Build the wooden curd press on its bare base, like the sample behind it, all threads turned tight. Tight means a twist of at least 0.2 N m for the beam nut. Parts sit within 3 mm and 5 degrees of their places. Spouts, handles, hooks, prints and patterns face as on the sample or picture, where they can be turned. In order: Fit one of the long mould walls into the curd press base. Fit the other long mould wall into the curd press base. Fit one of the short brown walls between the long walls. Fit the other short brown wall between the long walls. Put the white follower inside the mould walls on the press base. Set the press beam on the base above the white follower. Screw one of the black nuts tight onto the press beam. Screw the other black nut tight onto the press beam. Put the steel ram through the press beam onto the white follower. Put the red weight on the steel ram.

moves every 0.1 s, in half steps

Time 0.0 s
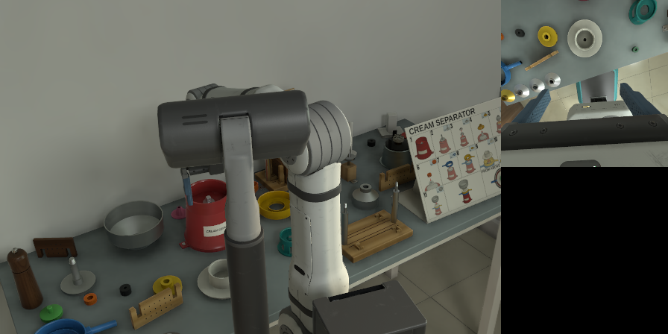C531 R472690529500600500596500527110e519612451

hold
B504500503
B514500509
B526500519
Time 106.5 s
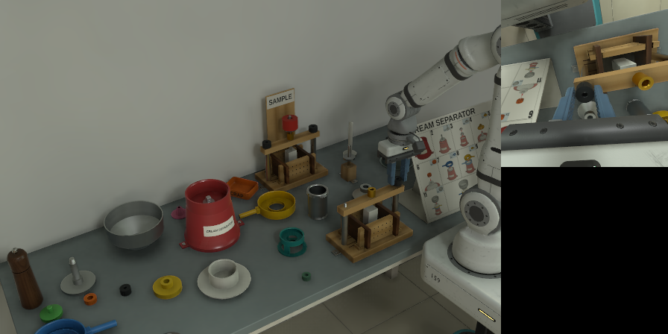C531 R590730597500600500408500460030e634612540

hold
hold
R500500500500500500492
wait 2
R500500500500546500500
R500500500500594500500
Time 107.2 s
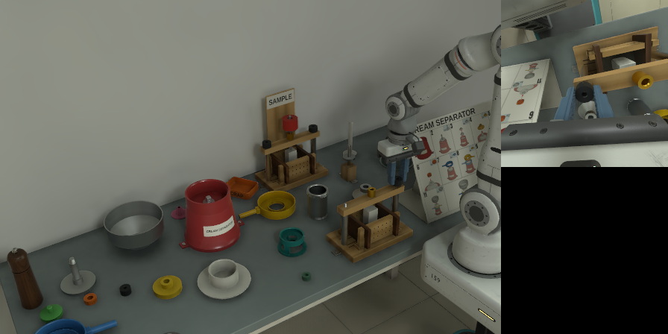C531 R590730598500600500405500470027e634612540

R500500500500618500500
R500500500500618500500
R500500500500618500500
R500500500500618500500
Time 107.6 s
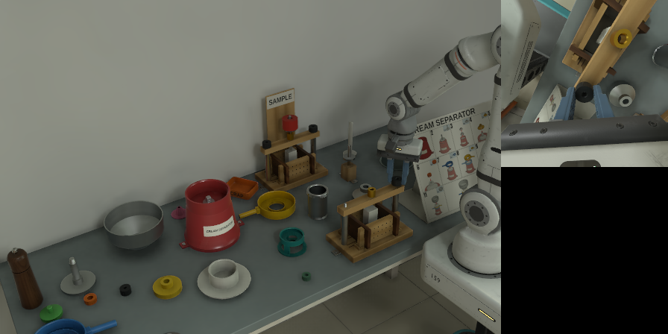C531 R590730598500600500413500550027e634612540

R500500500500618500500
R500500500500618500500
R500500500500618500500
R500500500500618500500
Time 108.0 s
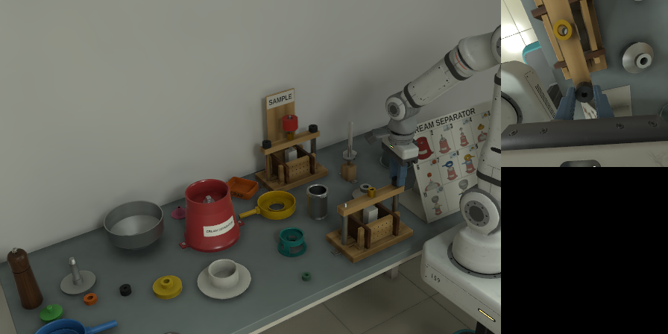C531 R590730597500600500468500595027e634612540

R500500500500620500500
R500500500500620500500
R500500500500618500500
R500500500500618500500
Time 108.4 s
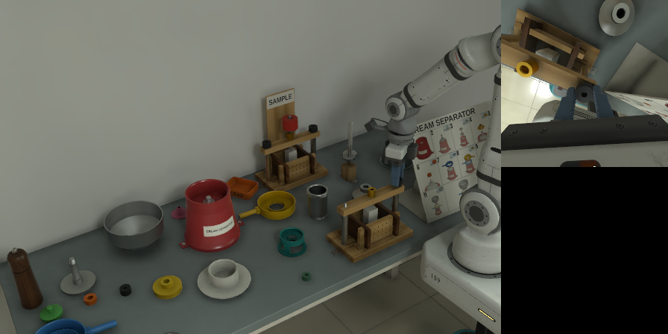C531 R590731597500600500558500582027e634612540

R500500500500618500500
R500500500500618500500
R500500500500618500500
R500500500500620500500
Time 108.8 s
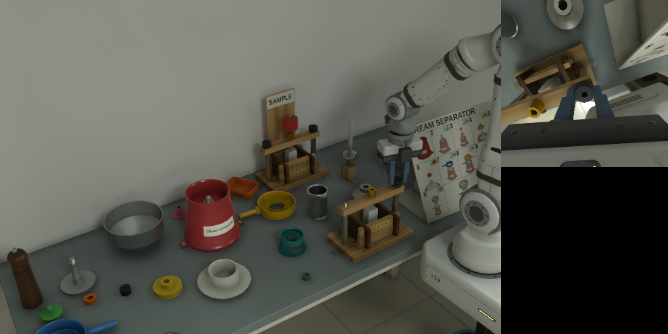C531 R590731597500600500599500513027e633612540

R500500500500620500500
R500500500500618500500
R500500500500618500500
R500500500500618500500
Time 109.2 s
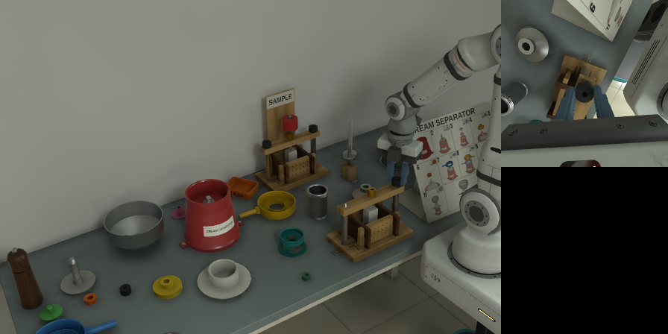C531 R590731597500600500582500443027e633612540

R500500500500618500500
R500500500500618500500
R500500500500620500500
R500500500500620500500
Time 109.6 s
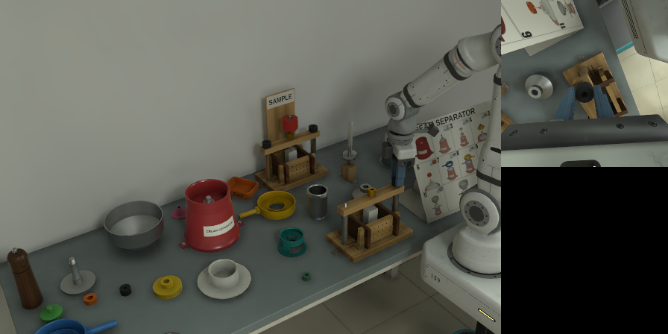C531 R590731597500600500503500400027e633612540

R500500500500618500500
R500500500500610500510
R500500500500570500500
R500500500500520500500
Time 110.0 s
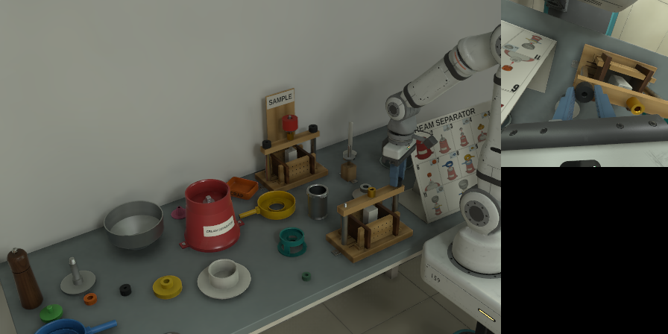C531 R590731597499600500437499422034e633612540

R500500500500456500500
R500500500500410500500
R500500500500386500500
R500500500500382500500
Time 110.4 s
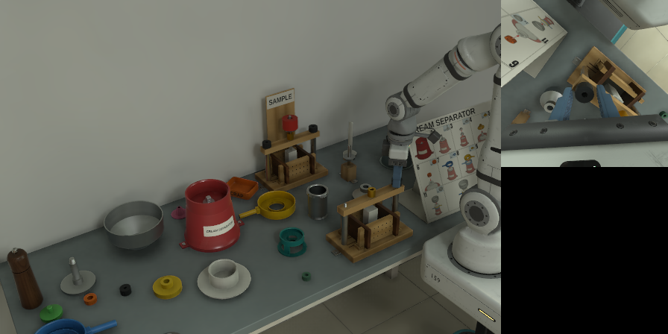C531 R590731597500600500471499404037e633612540

R500500500500382500500
R500500500500382500500
R500500500500382500500
R500500500500382500500
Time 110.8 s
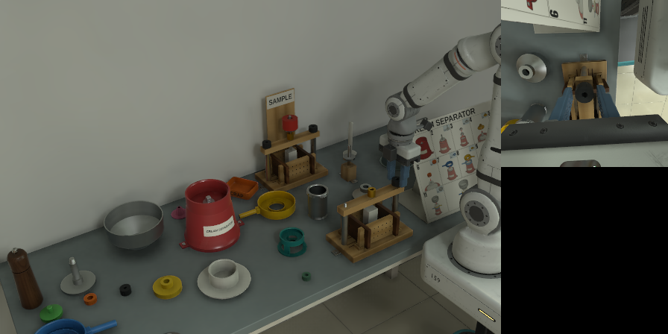C531 R590731597500600500552500414037e633612540

R500500500500382500500
R500498500500382500500
R500498500500382500500
R500500500500382500500
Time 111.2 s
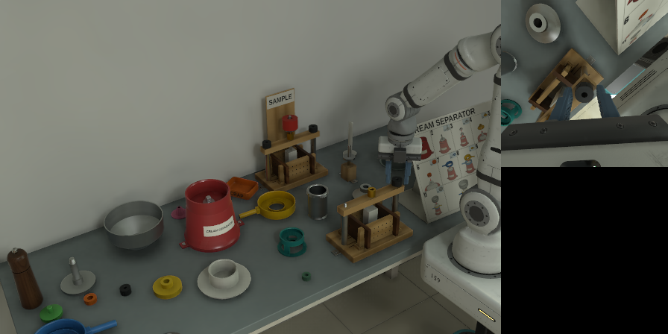C531 R590731597500600500598500480037e633612540

R500500500500382500500
R500500500500382500500
R500500500500382500500
R500500500500382500500
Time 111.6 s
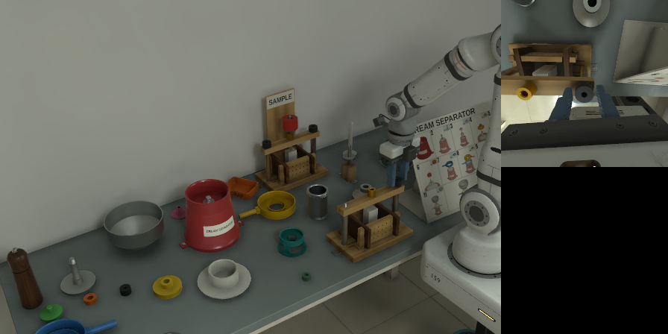C531 R590731597500600500574500567037e633612540

R500500500500382500500
R500500500500382500500
R500500500500382500500
R500500500500382500500
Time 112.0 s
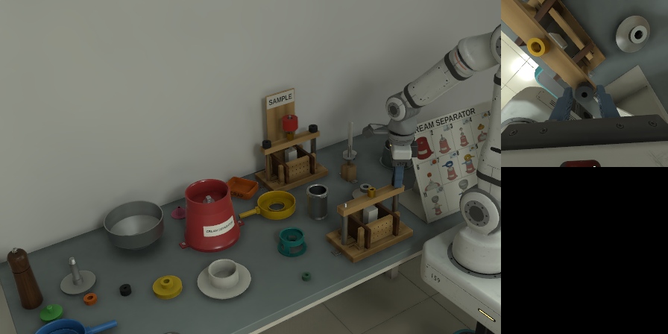C531 R590731597499600500501500600037e633612540

R500500500500382500500
R500500500500382500500
R500498500500382500500
R500498500500382500494
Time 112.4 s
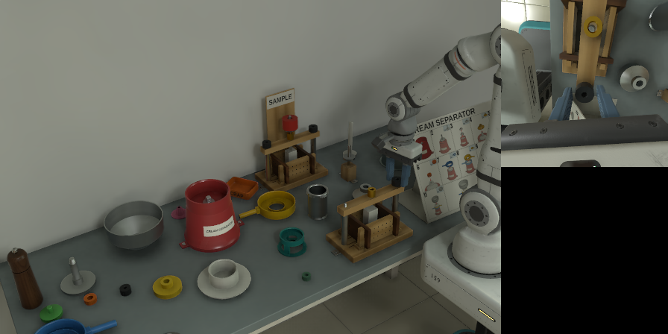C531 R590731597500600499427500568037e633612540

R500500500502382501500
R500500500500382500500
R500500500500382500500
R500500500500388500500
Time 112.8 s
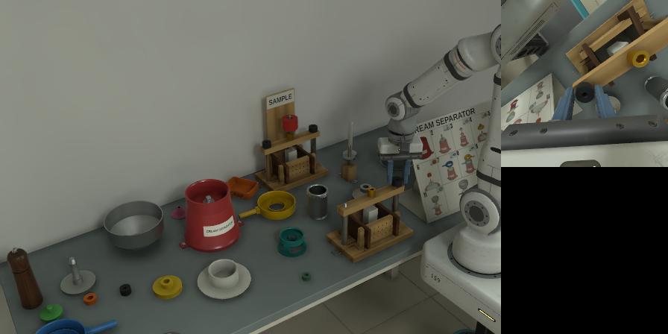C531 R590731597500600500400500492031e633612540

R500500500500428500500
R500500500500470500500
hold
R500500500500500500490
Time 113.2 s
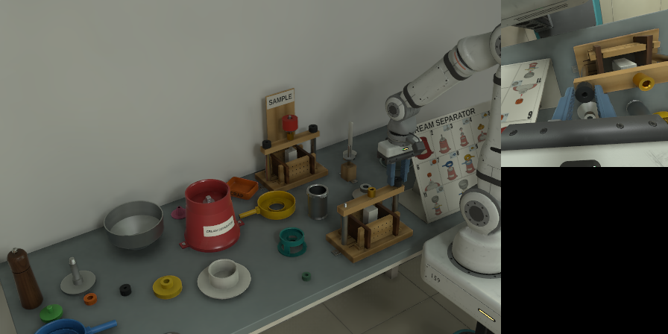C531 R590731598500600500408500460031e633612540

hold
hold
hold
hold
R500498500500500500492
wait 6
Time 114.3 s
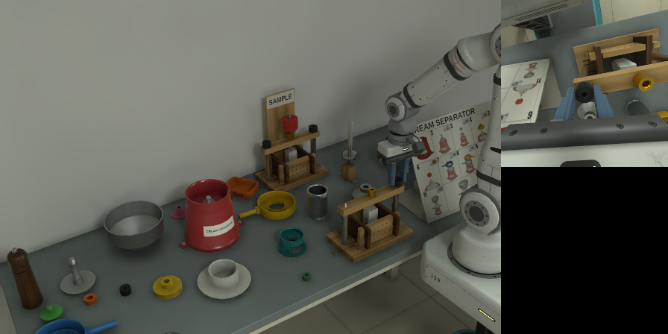C531 R590731597500600500408500460027e633612540

R500498500500548500500
R500498500500594500500
R500498500500616500500
R500498500500618500500
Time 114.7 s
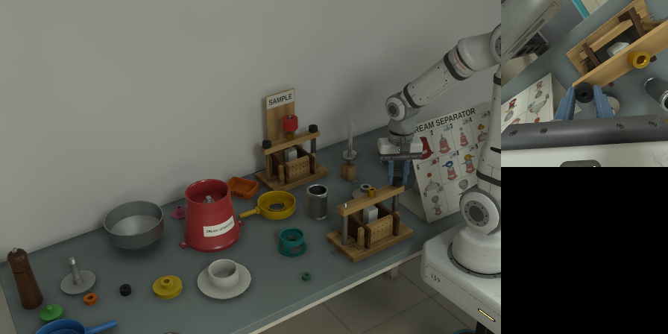C531 R590731597500600500400500500027e633612540

R500498500500618500500
R500498500500618500500
R500498500500618500500
R500498500500618500500
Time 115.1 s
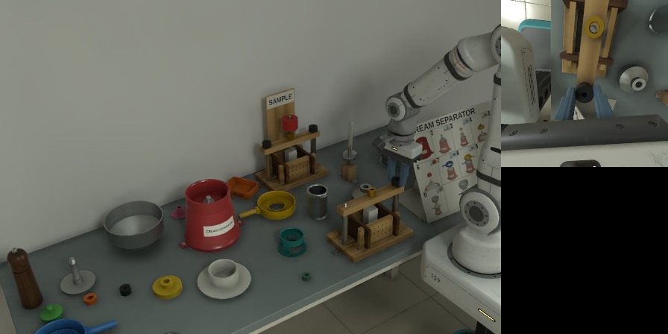C531 R590731597499600500441500580027e633612540

R500498500500618500500
R500498500500620500500
R500498500500620500500
R500498500500618500500
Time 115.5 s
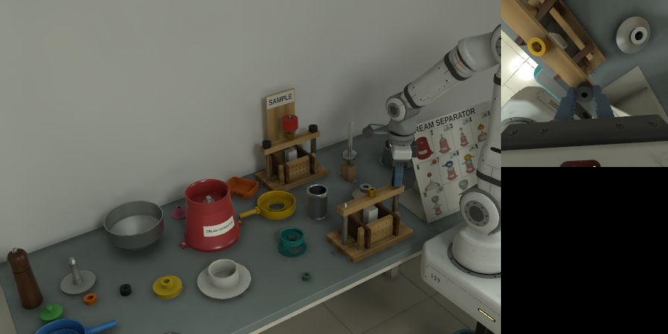C531 R590731597499600500520500598027e633612540

R500498500500618500500
R500498500500618500500
R500498500500618500500
R500498500500618500500
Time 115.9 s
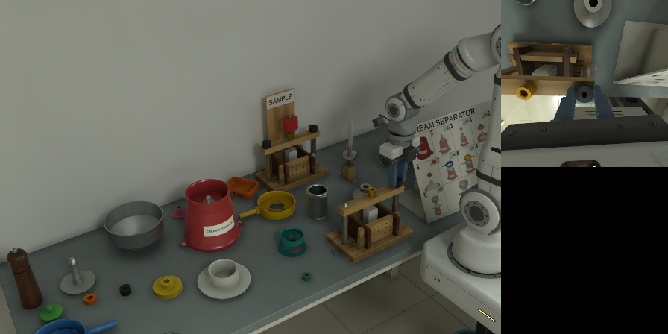C531 R590731597500600500586500552027e633612540

R500498500500620500500
R500498500500620500500
R500498500500618500500
R500498500500618500500
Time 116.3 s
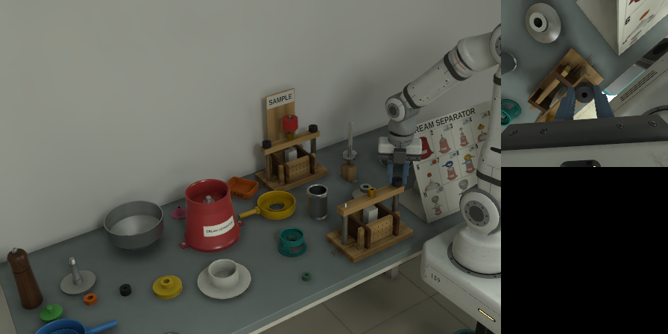C531 R590731597500600500598500481027e633612540

R500498500500618500500
R500498500500618500500
R500498500500618500500
R500498500500620500500
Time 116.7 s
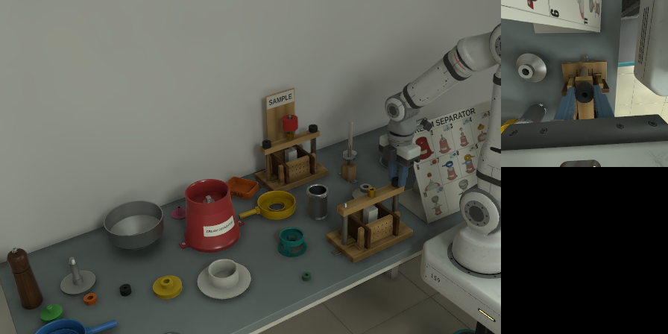C531 R590731597500600500543500410027e633612540

R500498500500620500500
R500498500500618500500
R500498500500618500500
R500498500500610500510
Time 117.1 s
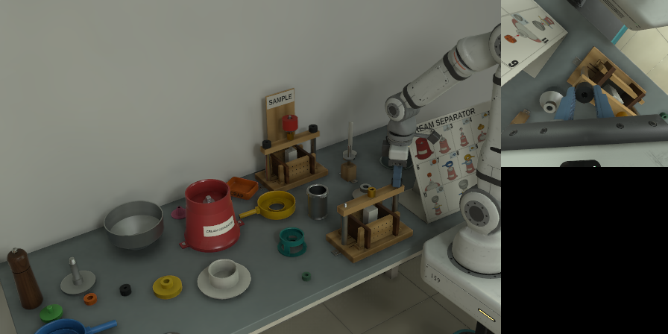C531 R590731597500600500462500407027e633612540

R500498500500570500500
R500496500500520500500
R500498500500458500500
R500500500500410500500
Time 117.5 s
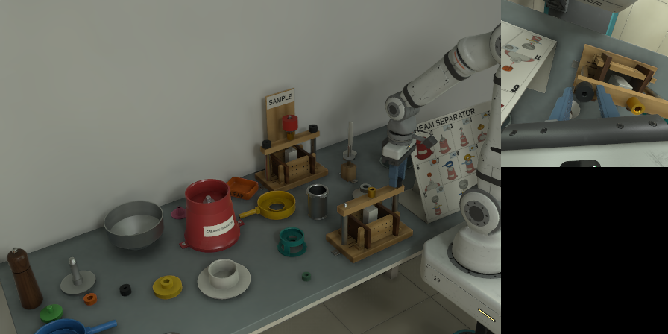C531 R590731598500600499439500421037e633612540

R500500500500386500500
R500500500500382500500
R500500500500382500500
R500500500500382500500
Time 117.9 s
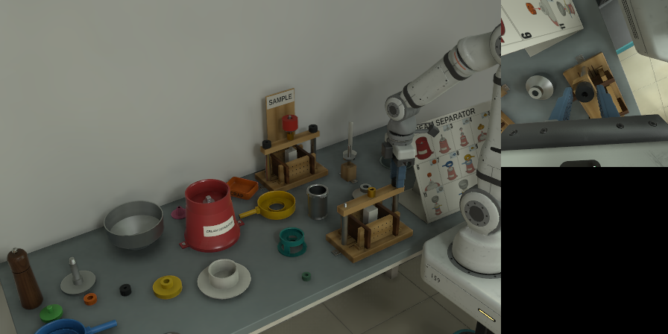C531 R590731598500600500523500403037e633612540

R500500500500382500500
R500500500500382500500
R500500500500382500500
R500500500500382500500
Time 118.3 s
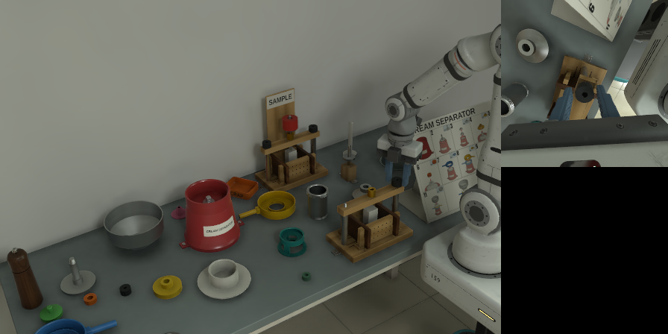C531 R590731598500600500587500451037e633612540

R500500500500382500500
R500500500500382500500
R500498500500382500500
R500498500500382500500
